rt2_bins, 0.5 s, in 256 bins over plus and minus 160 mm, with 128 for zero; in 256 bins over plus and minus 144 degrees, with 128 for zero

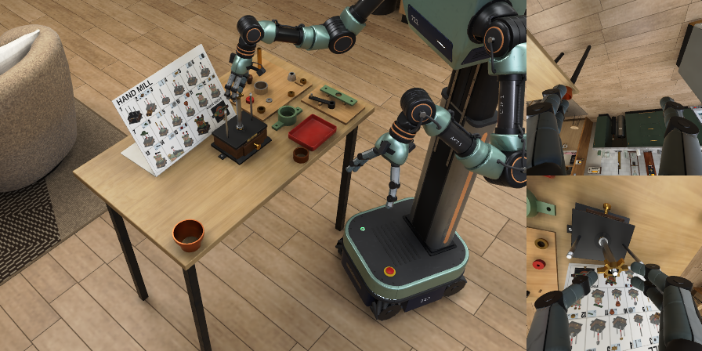R 625 -300 230, 26 2 -97, 70 68 20, 46, tips 0 -32 145, 12 31 146, -12 31 146. L 469 333 351, 44 8 -89, -18 98 0, 126, tips 0 75 145, 12 -74 147, -12 -74 147. Base. Camera 1034 1118 1382, -23 -65 -73, -94 35 -2

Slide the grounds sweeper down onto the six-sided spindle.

0 128 128 122 128 128 127 162 128 128 128 128 128 128 128 128 128 128 128 128 128 128 128 0 128 128 128 128 128 128 128 128 128 128 128 128
